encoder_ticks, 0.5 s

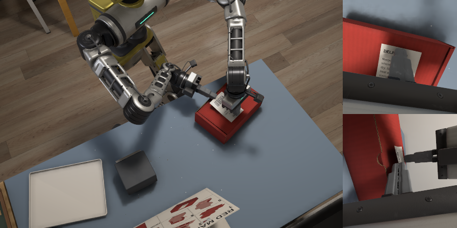R joints 85 17 -125 124 -11 -95 28, 445 -4 95, 95 23 -19, 19 4 98, 0. L joints 107 0 -122 62 113 -65 52, 556 -6 95, 17 -1 -98, -6 -100 0, 0. Torso joints 354. Base. Camera 792 -608 1235, -33 34 -88, 76 65 -4
3014,2237,630,3456,1920,968,2367,0,3261,2046,660,2756,3330,1304,2643,0,354,0,0,2048

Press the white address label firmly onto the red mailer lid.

3017,2238,632,3457,1924,971,2365,0,3246,2045,657,2753,3320,1315,2644,0,354,0,0,2048
